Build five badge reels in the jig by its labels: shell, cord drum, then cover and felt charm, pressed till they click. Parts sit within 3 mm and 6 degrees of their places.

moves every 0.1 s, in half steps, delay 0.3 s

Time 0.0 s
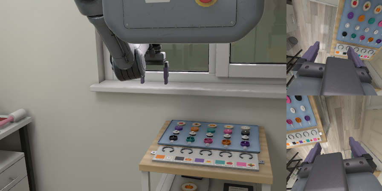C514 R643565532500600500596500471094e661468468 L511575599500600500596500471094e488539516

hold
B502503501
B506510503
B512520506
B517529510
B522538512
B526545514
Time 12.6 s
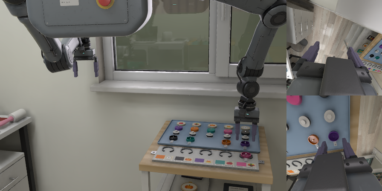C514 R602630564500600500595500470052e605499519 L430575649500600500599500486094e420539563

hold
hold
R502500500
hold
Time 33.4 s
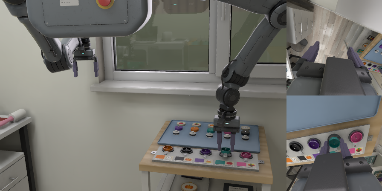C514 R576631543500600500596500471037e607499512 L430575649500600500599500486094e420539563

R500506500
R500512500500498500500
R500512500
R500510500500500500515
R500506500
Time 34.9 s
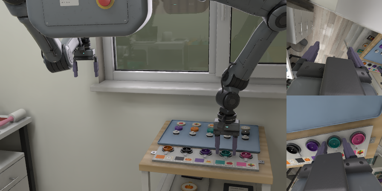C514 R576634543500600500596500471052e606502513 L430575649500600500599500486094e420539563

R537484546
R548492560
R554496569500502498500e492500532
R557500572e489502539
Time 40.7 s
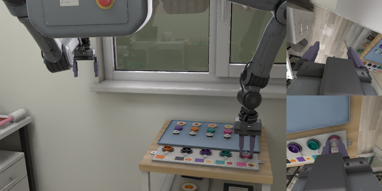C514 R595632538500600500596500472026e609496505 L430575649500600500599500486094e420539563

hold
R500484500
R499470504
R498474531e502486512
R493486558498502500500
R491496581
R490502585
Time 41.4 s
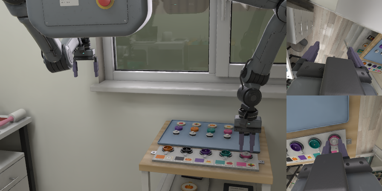C514 R595629538500600500596500472026e610494504 L430575649500600500599500486094e420539563

R489504590
R489504592500502500500
R489502592
R489504590e466518568
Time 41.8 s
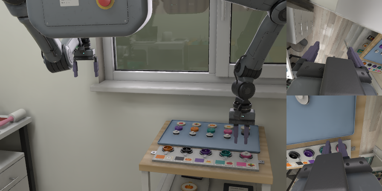C514 R593628554500600500596500471026e608497513 L430575649500600500599500486094e420539563

R490506585
R492506575
R495512550
R496516529
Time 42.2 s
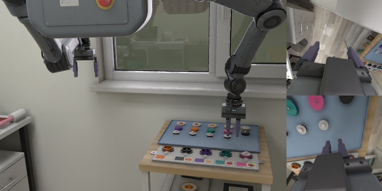C514 R591628574499600500595500470026e601502527 L430575649500600500599500486094e420539563

R498512513
hold
R500502500
hold
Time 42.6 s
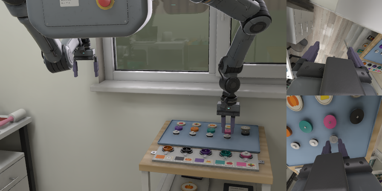C514 R589631586500600499595500470026e594506537 L430575649500600500599500486094e420539563

R500500500
hold
hold
hold
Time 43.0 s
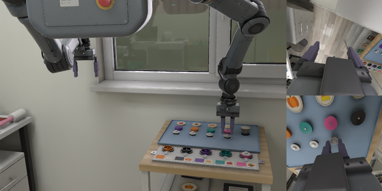C514 R589632587500600500595500470026e594507537 L430575649500600500599500486094e420539563

R500506500
R500512500500502498481
R500514500
R500510500
hold
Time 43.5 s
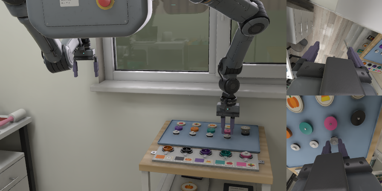C514 R589632587500600500595500470026e593507537 L430575649500600500599500486094e420539563

hold
hold
hold
hold
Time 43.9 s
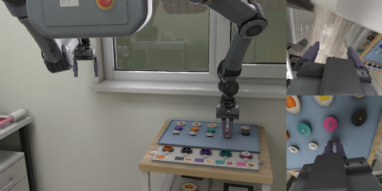C514 R589634587500600500595499469012e592509538 L430575649500600500599500486094e420539563

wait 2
R500484500
R499470494
R492470469
R481478436500498502500e540470454
R475488413e540472443
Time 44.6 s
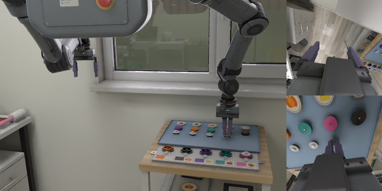C514 R589632587501600500595499469011e593508537 L430575649500600500599500486094e420539563

R471492406e537478438
R468494400500498500500e531482441
R471494402
R473494405
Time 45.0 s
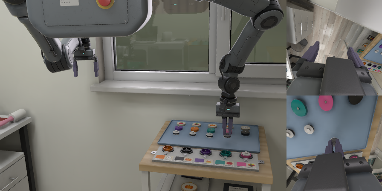C514 R585627572500600500595500470011e601502528 L430575649500600500599500486094e420539563

R475498415
R481506436
R488512460
R495510483
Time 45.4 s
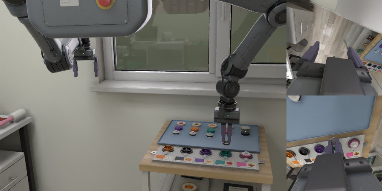C514 R579626551500600500596500471011e607498515 L430575649500600500599500486094e420539563

R499506494
R500502502
hold
hold
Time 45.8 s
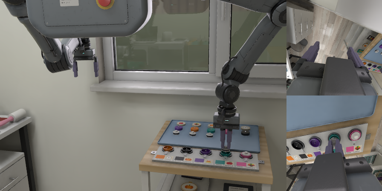C514 R576628543500600500596500471011e608498510 L430575649500600500599500486094e420539563

hold
R500506500
R500510500
R500512500
R500512500
R500512500
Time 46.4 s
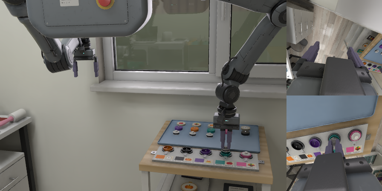C514 R576629543500600500596500471011e608498511 L430575649500600500599500486094e420539563

R500512500500498500515
R500508500
hold
hold
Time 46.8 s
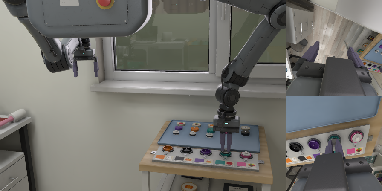C514 R576631543500600500596500471011e607500512 L430575649500600500599500486094e420539563

hold
hold
hold
hold
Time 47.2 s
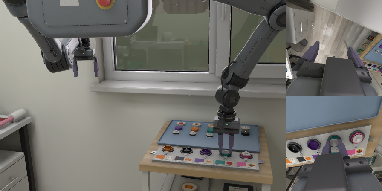C514 R576632543500600500596500472026e607501512 L430575649500600500599500486094e420539563

R500486500
R499472504
R498474531e501488514
R493486558500502500500
R489494582
R491500587
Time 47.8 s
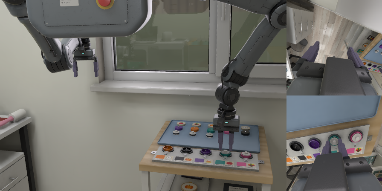C514 R576629544500600500596500472026e608499511 L430575649500600500599500486094e420539563

R491504591
R490504594500502500500e468516563
R489502592e464514566
R491502589
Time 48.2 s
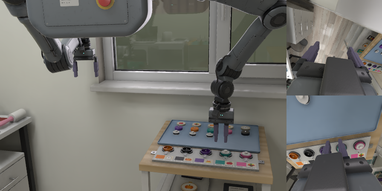C514 R575627559500600500596500471026e604501520 L430575649500600500599500486094e420539563

R492506583
R492508575
R494512554
R496514531
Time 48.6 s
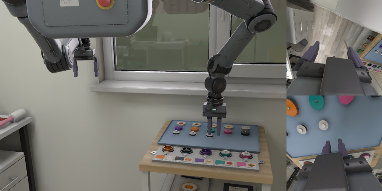C514 R573628580500600500595500470026e596505534 L430575649500600500599500486094e420539563

R498512511
R501506504
hold
hold
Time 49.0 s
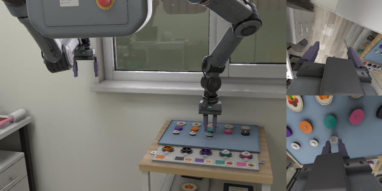C514 R571631592500600500595500470026e589509543 L430575649500600500599500486094e420539563

hold
R500508498500502500500
R500514498500502500481
R500512500
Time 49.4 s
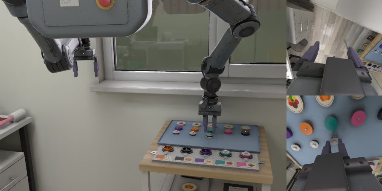C514 R571631593500600500595500470026e588509543 L430575649500600500599500486094e420539563

R500508500
R502504500
hold
hold
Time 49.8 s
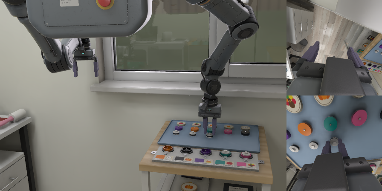C514 R571634593500600500595500469026e587511543 L430575649500600500599500486094e420539563

hold
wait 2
R500484500
R497470494
R492470467e529476482
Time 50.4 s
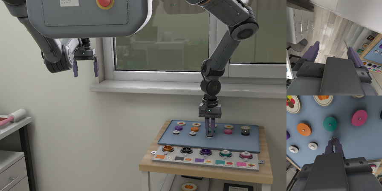C514 R571634593500600500595500469011e587511543 L430575649500600500599500486094e420539563

R481478436500498500500e538476466
R475488413e540484454
R471492402
R470494400498498500500
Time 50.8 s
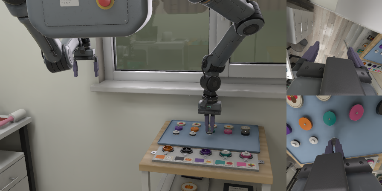C514 R570629588500600500595500469011e591507541 L430575649500600500599500486094e420539563

R471494402
R471494406
R475498413e519492462
R481506436e511496475
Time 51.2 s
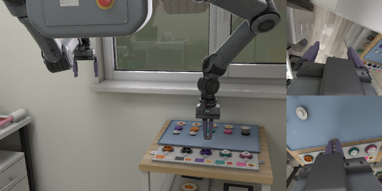C514 R564627566501600500596499471011e599504529 L430575649500600500599500486094e420539563

R488512460e504504487
R494510481
hold
R500502502
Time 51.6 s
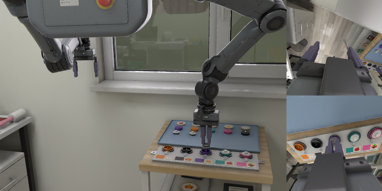C514 R559627550500600500596500471011e603503521 L430575649500600500599500486094e420539563

hold
hold
R500500500
hold
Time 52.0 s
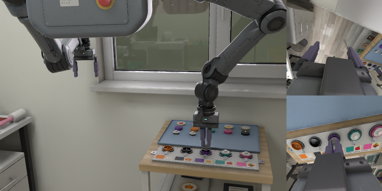C514 R558628548500600500596500471011e603504521 L430575649500600500599500486094e420539563

R500506500
R500510500
R500512500
R500512500
R500512500
R500510500502498500515
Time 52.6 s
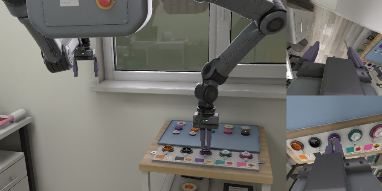C514 R558629548500600500596500471011e603505521 L430575649500600500599500486094e420539563

R500506500
R500504500
hold
hold
